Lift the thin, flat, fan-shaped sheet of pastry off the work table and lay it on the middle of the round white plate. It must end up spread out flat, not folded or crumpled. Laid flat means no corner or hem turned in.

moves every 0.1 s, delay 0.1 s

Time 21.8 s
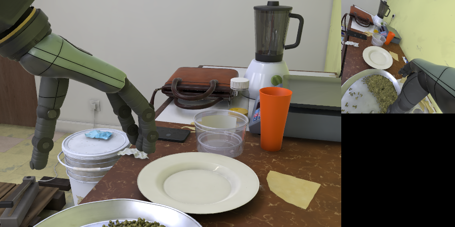C520 R474555371500600500587500548115t519487648i527625649m505626650r484626645e402548403

hold
R507500505500502500500t500503501i500496501m500496500r500496500
R517501513500504500500t500507501i500493501m500493500r500493500
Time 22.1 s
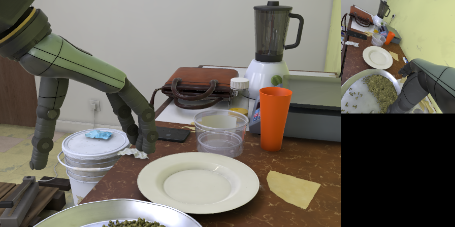C520 R474555372500600500588500548115t519487648i527625649m505626650r484626645e402548403

R527503522500506500500t500510501i500491500m500490500r500490500
R536504528500507500500t500511500i500491500m500490500r500490500
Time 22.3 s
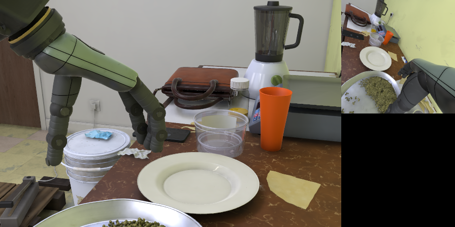C520 R479556375500600500590500545108t520493649i527619650m505620650r484620645e403548404

R539504531500508500500t500510500i500491500m500490500r500490500
R540504532500509499500t500510500i500490500m500490500r500490500
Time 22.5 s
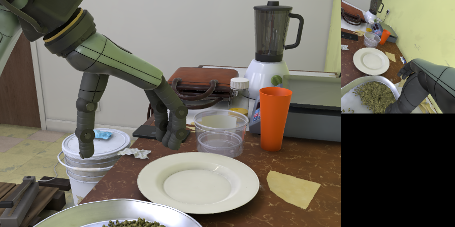C520 R488557382499600500592501539094t520500649i527613650m505613650r484613645e405548407

R541505532500509499500t500510500i500489500m500489500r500490500
R540506532500510499500t500511500i500489500m500489500r500489500
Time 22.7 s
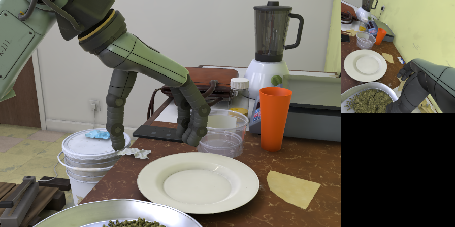C520 R497558389499600500594501533081t520506649i527606650m505607650r484607645e408548410

R540507532500510498500t500510500i500490500m500489500r500489500
R540508531499510498500t500508500i500496500m500495500r500495500
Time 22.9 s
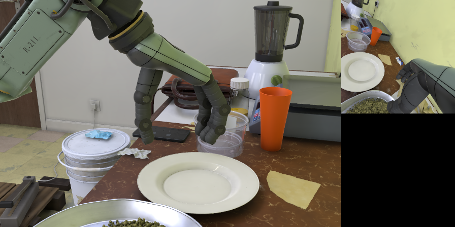C520 R505559396499600500597501525067t520513649i527598650m505599650r484600645e412547413

R540508531499511499500t500502500i500496500m500495500r500496500
R541508532500511499500t500502500
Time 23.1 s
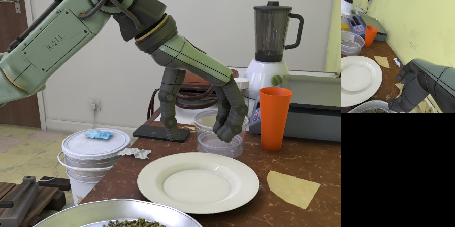C520 R514561402499600500598501518059t520518649i527595650m505596650r484596645e415546416

R540510532500511499500t500502500i500497500m500498500
R540511531500511498500t501513498i500492499m500496499r500499500
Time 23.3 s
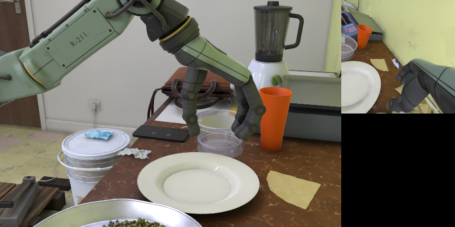C520 R523563409499600500600501510056t520518649i527593650m505593650r484594645e419545419

R540511531500511498500t500500499i500499500m500499500
R540512531500511499500t500498500i500502500m500501500
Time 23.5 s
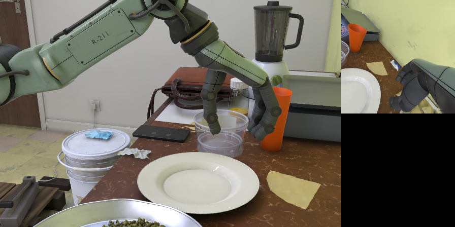C520 R532566416499600500600501501046t520525648i527589650m505591649r484594645e424543422

R539514530500510499500
R539515530500510498500m500501500
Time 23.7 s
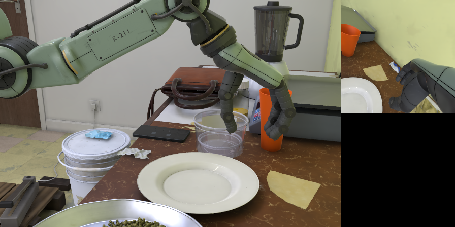C520 R541569423498600500600502493053t520521648i527592650m505592650r484594645e429540426

R538516529500510498500
R535517528499509499500
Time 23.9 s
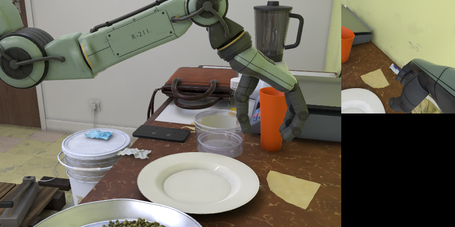C520 R550572429499600500599501485054t520520648i527593650m505593650r484594645e435536429

R532518525499508499500
R528519522500508498500
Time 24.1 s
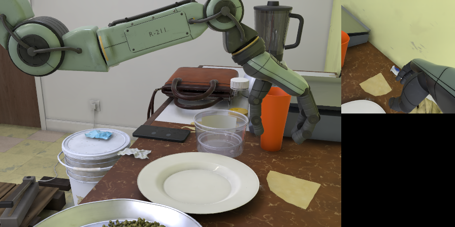C520 R557576435498600500598502479054t520520648i527593650m505593650r484594645e441532433

R524519518500507498500
R518517514500507499500
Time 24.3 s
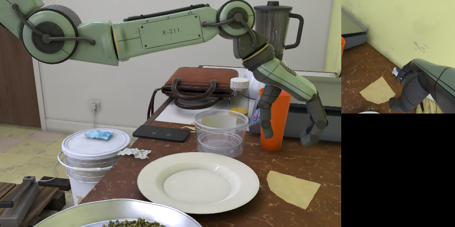C520 R563580440499600500596501473054t520520648i527593650m505593650r484594645e446527436

R512514509500506499500
R506508504
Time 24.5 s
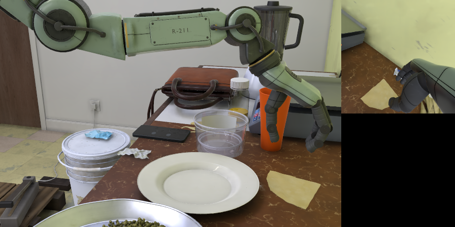C520 R567584442499600500595501468054t520520648i527593650m505593650r484594645e451522438

R502502500500501499500
R500499499
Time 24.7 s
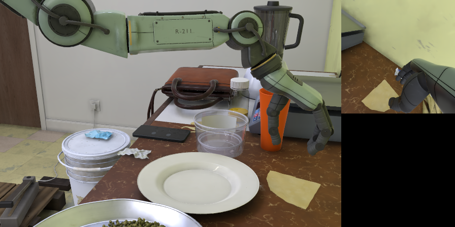C520 R568585443499600500594501467054t520520648i527593650m505593650r484594645e453519439

hold
R500501500
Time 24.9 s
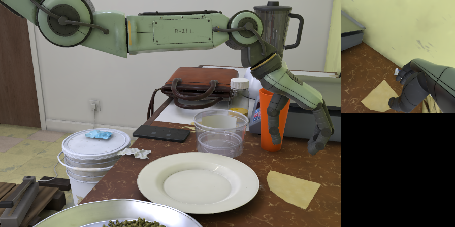C520 R568585443500600500594500467054t520520648i527593650m505593650r484594645e453519439

R500506500e500506500
R500514500e500515500
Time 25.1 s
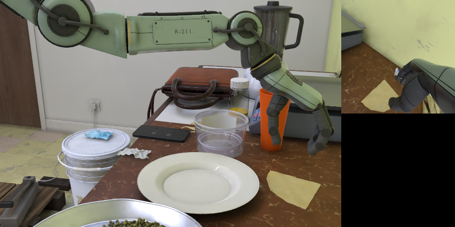C520 R568586443500600500594500467054t520520648i527593650m505593650r484594645e453520439

R500522500e500520500
R501525500e501520500
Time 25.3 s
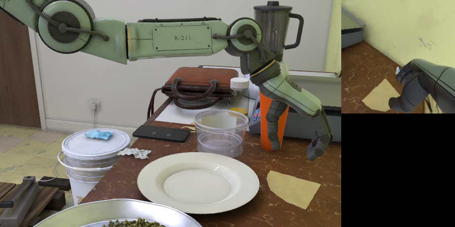C520 R568590443500600500594500467054t520520648i527593650m505593650r484594645e453523439

R500524500e500520500
R499520500e499521500
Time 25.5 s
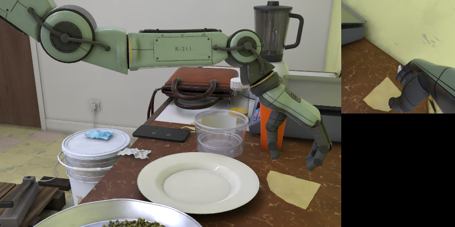C520 R568596443500600500594500467054t520520648i527593650m505593650r484594645e453527439

R500513500e499521500
hold
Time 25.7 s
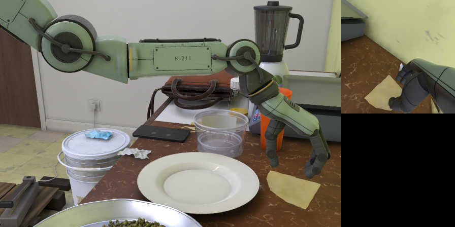C520 R568600443500600500594500467054t520520648i527593650m505593650r484594645e453532439

R500500500
hold
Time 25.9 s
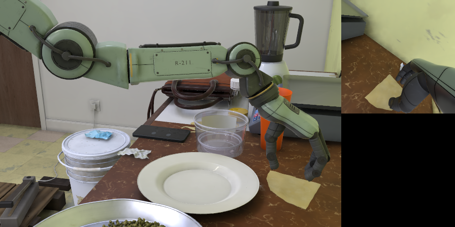C520 R568600443500600500594500467054t520520648i527593650m505593650r484594645e453535439

hold
hold
